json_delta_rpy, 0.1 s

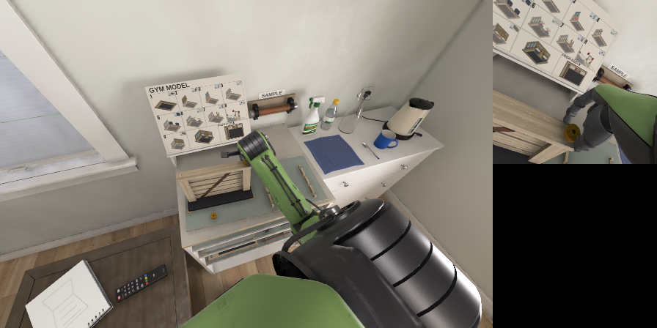R 495 -290 231, 0 -1 -100, 86 -50 1, 5, tips -2 32 125, 32 60 125, 7 44 76, -10 41 68. Base. Head -33 52. Camera 113 -41 791, 52 -34 -79, -55 -84 0

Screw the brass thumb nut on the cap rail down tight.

{"arm": {"grip": 0.00, "thumb": {"thumb_x": 0.9, "thumb_y": 0.2, "thumb_z": -0.2}}}
